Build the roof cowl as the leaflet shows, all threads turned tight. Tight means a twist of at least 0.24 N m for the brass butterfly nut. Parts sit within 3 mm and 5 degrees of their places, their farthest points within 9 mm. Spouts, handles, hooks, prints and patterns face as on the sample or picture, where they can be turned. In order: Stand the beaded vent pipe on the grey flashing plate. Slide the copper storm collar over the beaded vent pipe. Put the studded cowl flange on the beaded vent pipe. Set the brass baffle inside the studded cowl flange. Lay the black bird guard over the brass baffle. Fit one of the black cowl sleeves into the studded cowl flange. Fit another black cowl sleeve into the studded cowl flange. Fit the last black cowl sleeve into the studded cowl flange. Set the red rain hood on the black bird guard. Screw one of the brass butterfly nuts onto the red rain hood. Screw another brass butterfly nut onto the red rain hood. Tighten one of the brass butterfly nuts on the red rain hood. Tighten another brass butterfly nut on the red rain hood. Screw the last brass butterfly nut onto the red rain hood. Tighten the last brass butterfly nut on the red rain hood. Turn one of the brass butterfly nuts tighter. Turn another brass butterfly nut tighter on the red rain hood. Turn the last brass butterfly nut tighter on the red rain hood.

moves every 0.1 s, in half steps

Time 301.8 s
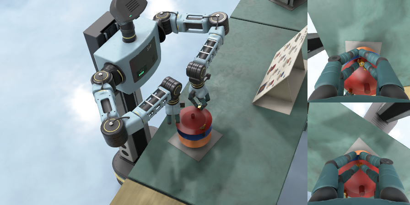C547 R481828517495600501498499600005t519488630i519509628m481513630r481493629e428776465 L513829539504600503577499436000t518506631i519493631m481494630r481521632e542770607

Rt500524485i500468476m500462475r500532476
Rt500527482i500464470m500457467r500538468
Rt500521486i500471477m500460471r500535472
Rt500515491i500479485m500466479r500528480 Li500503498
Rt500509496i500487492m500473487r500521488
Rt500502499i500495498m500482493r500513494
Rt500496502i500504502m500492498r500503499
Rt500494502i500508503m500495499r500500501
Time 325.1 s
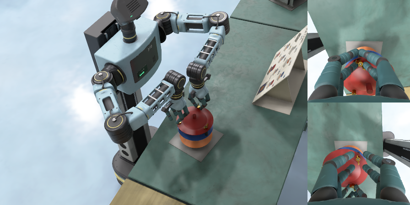C547 R485821513494600494426500567019t519483631i519517631m481517631r481483631e432772466 L513830539503600504577500436000t518506630i519493630m481492631r481518632e542769607

R490512499505580494500
R492514499502566496500
R494514499502548496500e486500497
R498512502500530498500
R498506502
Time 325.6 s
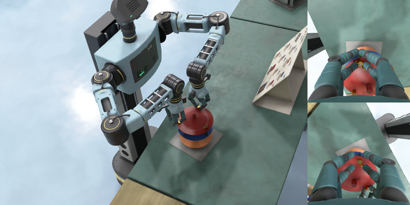C547 R484823513495600497458500591019t519483631i519517631m481517631r481483631e429773465 L513830539503600504577500436000t518506630i519493630m481492631r481518632e542769607

hold
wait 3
R498500504
R497500506500502500500
R495502506
R495504506500504500500
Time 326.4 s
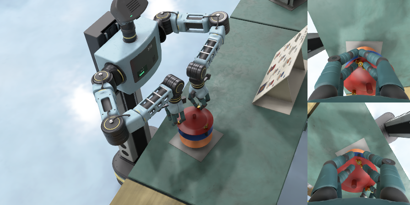C547 R484824514495600497460500591019t519483631i519517631m481517631r481483631e428773465 L513830539503600504577500436000t518506630i519493631m481492631r481518632e542769607

R496506504
R498512504 Li500503499
R500516502
R500520502
R500522502
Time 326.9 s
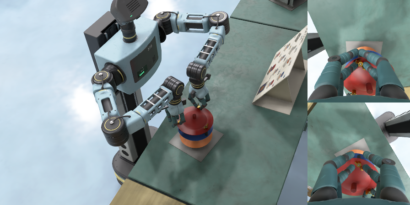C547 R483827514495600498461500592019t519483631i519517631m481517631r481483631e428774465 L513830539503600504577500436000t518506630i519493631m481492631r481518632e542769607

R498520502
R498514502
R498508502
Rt500505500i500495500m500495500r500506500
hold
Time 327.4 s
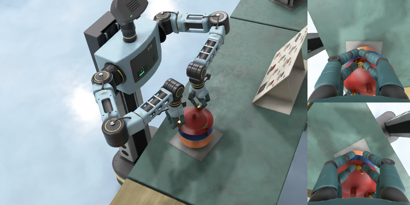C547 R483830514495600498461500592014t519485631i519515631m481515631r481485631e428775465 L513830539503600504577500436000t518506630i519493631m481492631r481518632e542769607

Rt500505500i500495500m500495500
Rt500505500i500495500m500499500r500501500
Rt500505500i500495500
Rt500505500i500495500m500500499
R500500502t500505500i500495500
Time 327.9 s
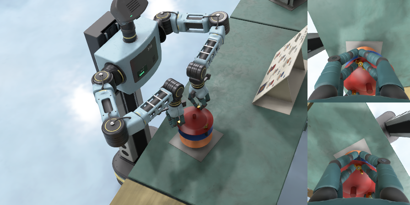C547 R483830514495600498461500592000t519493631i519508631m481514631r481486632e428775465 L513830539503600504577500436000t518506630i519493631m481492631r481518632e542769607

Rt500501499i500499499m500498499r500503499
R500500504500504500500t500507496i500488494m500486495r500515494
R499500506500526500500t500517489i500473482m500471484r500530483
R497498510500550500500t500520487i500469478m500466479r500534478
R497498514500568500500t500514492i500478487m500475487r500525486
R500498516500576498500t500506497i500488494m500484494r500516493
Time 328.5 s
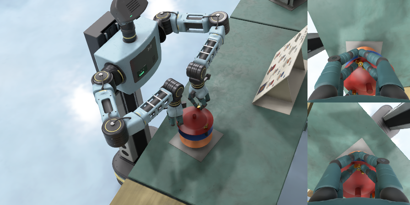C547 R483830515495600499482500598000t519496629i519506630m481512631r481488631e428776465 L513830539504600504577500436000t518506630i519493631m481492631r481518632e542769607

R501498514500578498500t500499500i500498499m500494498r500506498
R501498512500574500500t500498500i500500499m500495498r500505498
R501500510500562500500t500499500i500500499r500505498
R501500506500540500500i500500499 Li500504498
R500500498500498500500t500498500i500502500m500494498r500503499
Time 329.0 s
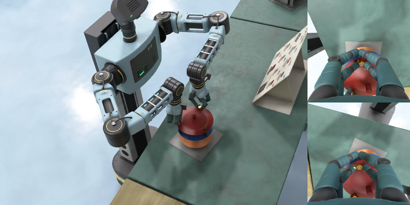C547 R483830518495600501527500596000t519493630i519507630m481517632r481487631e429776465 L513830539504600504577499437000t518506630i519493631m481494630r481521632e542769607

R499500490500456500500t500492501i500508501m500498499r500499500
R500498484500418500500t500489501i500511501m500500499r500495500e496496498 L496500504
R502496480498392500500i500509501m500501499e498494500
R504490480498376500500r500494501e498490500
R506484482498366500500t500499500r500498500e496490498
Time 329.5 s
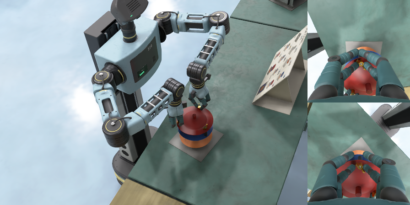C547 R483829514495600498470500595020t519482631i519517631m481518631r481483631e428775465 L513830539504600504577500436000t518506630i519493630m481493630r481519632e542769607

R510480485500362500500 Li500503499
R513478487500360500500
R517478492500360500500t500501500i500499500
R519480496498358500500
R518484500498358500500
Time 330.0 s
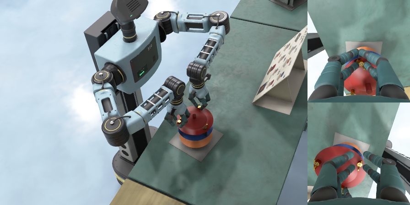C547 R487825511499600495403500523019t519482631i519518631m481518631r481483631e429774465 L513830539504600504577500436000t518506630i519493631m481493630r481519632e542768607

R518490504498358500500
R517494508490358495500e506494503
R515494514481358488500
R510494517478360482500
R506494521480362478500
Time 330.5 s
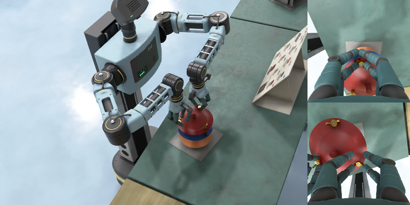C547 R491824513511599490432501427018t519483631i519517631m481518631r481483631e429773466 L513830539504600504577500436000t518506630i519493631m481493630r481519632e542769607

R504498519490370483500
R502504516495382491500
R501514512498414496500
R499522508500448498500
R497526506500476500500
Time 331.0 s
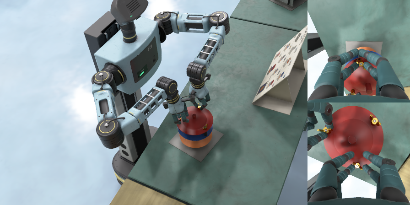C547 R492825516524597500501500400018t519483631i519517631m481518631r481483631e423776464 L513830539504600504577500436000t518506630i519493631m481493630r481519632e542769607

R498524502500496500500
R498518498500524500500e506500501
R498510496500550500500t500504500i500496500m500496500
R499504494500568500500
R499502492500576500500t500504500i500496500m500496500
